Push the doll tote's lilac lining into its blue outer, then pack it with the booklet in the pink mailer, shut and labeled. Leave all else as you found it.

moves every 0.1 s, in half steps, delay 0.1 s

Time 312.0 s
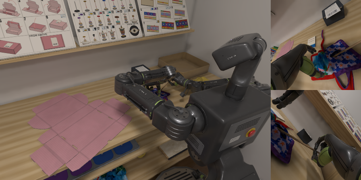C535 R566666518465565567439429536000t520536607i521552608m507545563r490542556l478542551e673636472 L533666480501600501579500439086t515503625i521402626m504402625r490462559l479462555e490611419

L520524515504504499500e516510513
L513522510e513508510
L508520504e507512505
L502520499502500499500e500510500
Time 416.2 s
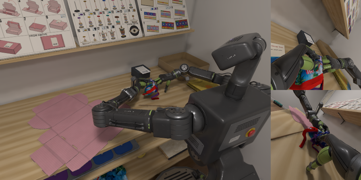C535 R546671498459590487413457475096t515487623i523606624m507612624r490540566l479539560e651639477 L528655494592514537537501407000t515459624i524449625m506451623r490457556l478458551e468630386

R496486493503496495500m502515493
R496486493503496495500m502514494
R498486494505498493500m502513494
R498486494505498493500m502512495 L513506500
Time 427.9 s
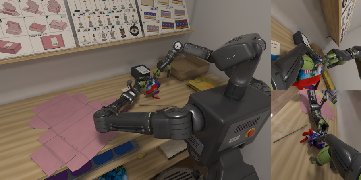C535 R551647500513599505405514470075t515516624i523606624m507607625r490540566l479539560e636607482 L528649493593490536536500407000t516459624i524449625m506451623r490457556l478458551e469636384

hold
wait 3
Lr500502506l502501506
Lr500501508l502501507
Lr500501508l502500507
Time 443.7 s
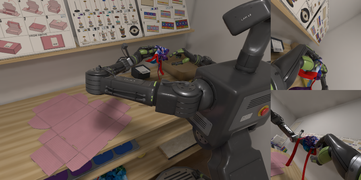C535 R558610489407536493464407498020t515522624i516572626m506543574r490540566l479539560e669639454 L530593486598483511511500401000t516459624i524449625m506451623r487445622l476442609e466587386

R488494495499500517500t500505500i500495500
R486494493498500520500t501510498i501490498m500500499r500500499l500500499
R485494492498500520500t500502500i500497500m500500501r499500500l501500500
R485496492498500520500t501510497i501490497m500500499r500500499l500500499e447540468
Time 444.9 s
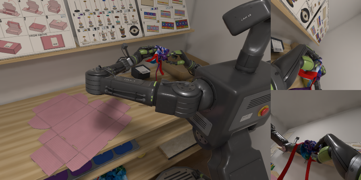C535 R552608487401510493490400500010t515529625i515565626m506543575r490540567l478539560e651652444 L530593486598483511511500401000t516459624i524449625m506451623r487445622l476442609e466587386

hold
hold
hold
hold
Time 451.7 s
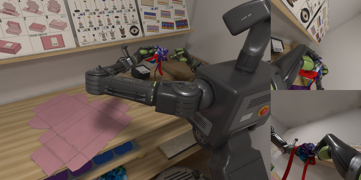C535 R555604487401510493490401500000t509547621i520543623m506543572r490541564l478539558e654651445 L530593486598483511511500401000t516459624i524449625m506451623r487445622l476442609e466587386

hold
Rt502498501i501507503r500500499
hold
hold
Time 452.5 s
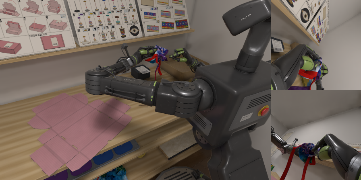C535 R555604487401510493490401500000t509547620i521547625m506543570r490541562l479540556e654651445 L530593486598483511511500401000t516459624i524449625m506451623r487445622l476442609e466587386

hold
Rt502499501
hold
hold
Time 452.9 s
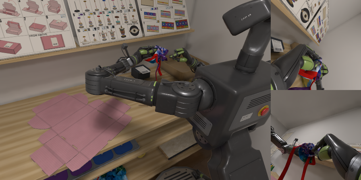C535 R555604487401510493490401500000t509547621i521547625m506543569r490541561l479540555e654651445 L530593486598483511511500401000t516459624i524449625m506451623r487445622l476442609e466587386

hold
hold
hold
hold
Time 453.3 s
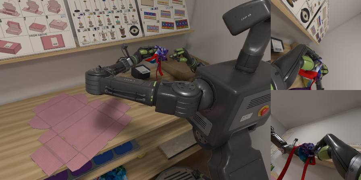C535 R555604487401510493490401500000t510547621i522547625m506543569r490541561l479540555e654651445 L530593486598483511511500401000t516459624i524449625m506451623r487445622l476442609e466587386

hold
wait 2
Ri500501500
hold
hold
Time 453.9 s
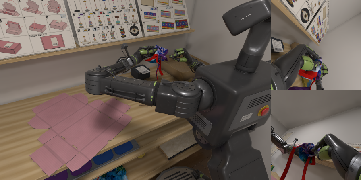C535 R555604487401510493490401500000t509546621i521545624m506543569r490541561l479540555e654651445 L530593486598483511511500401000t516459624i524449625m506451623r487445622l476442609e466587386

Ri500503501
hold
Rm500500501r500500501
hold
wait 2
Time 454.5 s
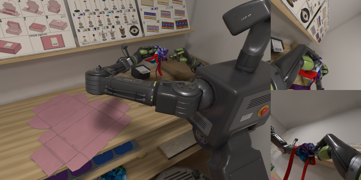C535 R555604487401510493490401500000t509546621i521546624m506543569r490541562l479540555e654651445 L530593486598483511511500401000t516459624i524449625m506451623r487445622l476442609e466587386

hold
hold
hold
hold
hold
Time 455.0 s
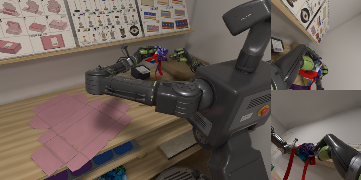C535 R555604487401510493490401500000t509546621i521546624m506543569r490541562l479540555e654651445 L530593486598483511511500401000t516459624i524449625m506451623r487445622l476442609e466587386

hold
Rt502499500
hold
Rt502500500i501503501
Rm500500499r500500499
hold
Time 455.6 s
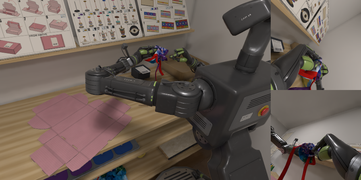C535 R555604487401510493490401500000t509546621i521546624m506543569r490541562l479540555e654651445 L530593486598483511511500401000t516459624i524449625m506451623r487445622l476442609e466587386

hold
hold
hold
hold
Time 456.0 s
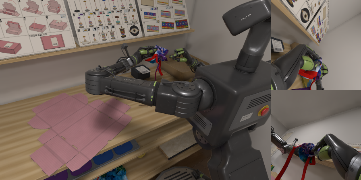C535 R555604487401510493490401500000t509546621i521546624m506543569r490541561l479540555e654651445 L530593486598483511511500401000t516459624i524449625m506451623r487445622l476442609e466587386

hold
hold
Ri500502501
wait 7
R503502497
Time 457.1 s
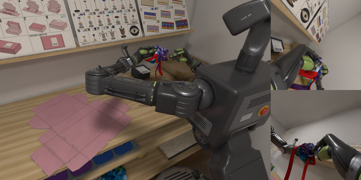C535 R555604487401510493490401500000t510546621i521547625m506543569r490541561l479540555e654651445 L530593486598483511511500401000t516459624i524449625m506451623r487445622l476442609e466587386

R503508497t502495501i500504501m500500501
R506514498t502486502i499513503m500500503r500500502l500500502
R507520496t501478502i498522503m500500505l500500503
R506524495t501481501i497519501
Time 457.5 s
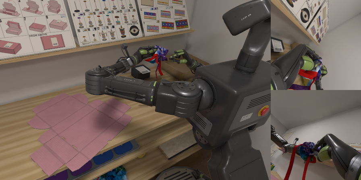C535 R556607487401510493490401500000t511538622i521555627m506543571r490541562l478540556e654651444 L530593486598483511511500401000t516459624i524449625m506451623r487445622l476442609e466587386

R506524495t501489501r500500502l500500502
R506524495t502496501i498504499
R507526496m500500501r500500502
R507524496t502501500i498500499l501499501
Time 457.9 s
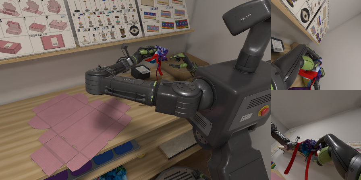C535 R557613486401510493490400500019t512523623i518570626m506543574r490541564l478540559e654653441 L530593486598483511511500401000t516459624i524449625m506451623r487445622l476442609e466587386

R506522495t501501500r500499501
R506516495e494508487
R503510497t501500501i499500500e491508489
R502504499t501500501e493504495
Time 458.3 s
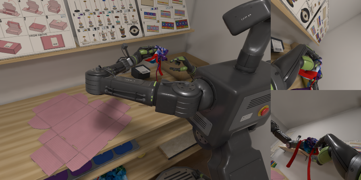C535 R558618486401510493490400500018t513524624i516570626m506543574r490540566l479539560e654655438 L530593486598483511511500401000t516459624i524449625m506451623r487445622l476442609e466587386

R502500499t501501501i499499500e497502500
Rt501501500
hold
hold
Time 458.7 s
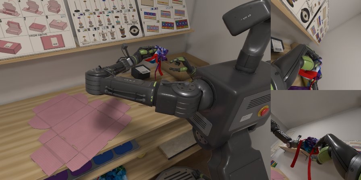C535 R558618485401510493490400500017t515525624i515569626m506543574r490540566l479539560e653656437 L530593486598483511511500401000t516459624i524449625m506451623r487445622l476442609e466587386

hold
Rt500498500i500502500m500500501
Rt500490502i501512502m500501513
Rt500477502i503524502m499517537
Rt500470499i506529499m499540546
Rt500474497i506523496m501560533
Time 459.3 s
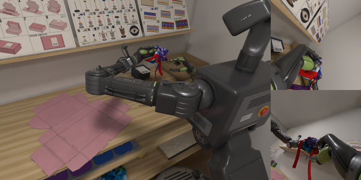C535 R558618485401510493490400500036t515513626i516583628m505545592r490540566l479539560e653656437 L530593486598483511511500401000t516459624i524449625m506451623r487445622l476442609e466587386

Ri505512497
Rm501525501
hold
hold
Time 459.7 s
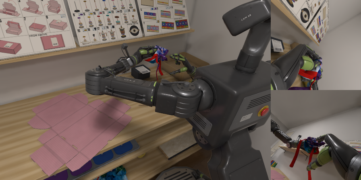C535 R558618485401510493490400500096t515488623i523605624m506604626r490540566l479539560e653656437 L530593486598483511511500401000t516459624i524449625m506451623r487445622l476442609e466587386

hold
R499498498t500515502i500491501m500490500
R496500498t500517502i500488501m500488500
R493500498t500514501i500488500m500488500
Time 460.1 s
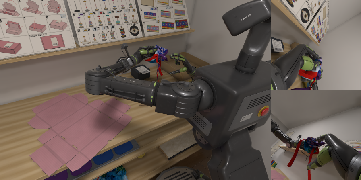C535 R557618485401510493490400500082t515500625i523596626m506598625r490540566l479539560e653656437 L530593486598483511511500401000t516459624i524449625m506451623r487445622l476442609e466587386

R492500496t500510500i501489500m500488500
R493500498t500510500i501489500m500488500
R496498498t500512500i500488500m500488500
Rt500510500i500489500m500488500
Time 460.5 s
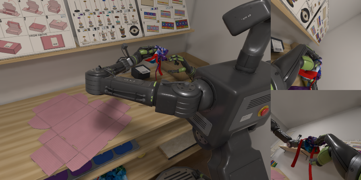C535 R556619485401510493490400500058t515511625i524584626m506585625r490540566l479539560e651656437 L530593486598483511511500401000t516459624i524449625m506451623r487445622l476442609e466587386

R500498497t500509500i500488500m500488500
Rt500501500i500499500m500496500
Rt501510498i499494499m500495499r500500499l500500499
Rt500504500i500496500m500496500r500500501l500501500
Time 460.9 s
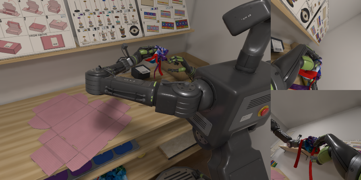C535 R555619485401510493490401500039t515520625i524574626m506574625r490540566l479539560e651656437 L530593486598483511511500401000t516459624i524449625m506451623r487445622l476442609e466587386

Rt500502500i500498500m500498500l500501500
Rt501516496i499492499m500491498r500500499l500500499
Rt500501500i500499500m500499500r500500499l500499500
R496498498t500497500r499500500
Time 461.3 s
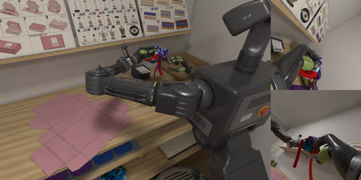C535 R555619485401510493490400500018t516533623i523566625m506566624r491540565l479539559e651656437 L530593486598483511511500401000t516459624i524449625m506451623r487445622l476442609e466587386

R489498496
R481498495r500500501
R476498497
R473498496
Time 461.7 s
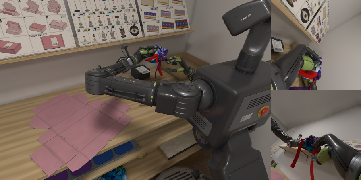C535 R552619485401510492490400500029t515525624i524569625m506569625r490540566l479539560e649656437 L530593486598483511511500401000t516459624i524449625m506451623r487445622l476442609e466587386

R472496495
R475492495
R479486497
R483480499
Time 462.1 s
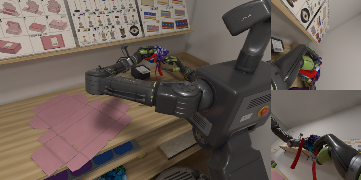C535 R546618484401510492490400500029t515525624i524569625m506569625r490540566l479539560e644656438 L530593486598483511511500401000t516459624i524449625m506451623r487445622l476442609e466587386

R489476499
R492470499
R496468498
R500466500
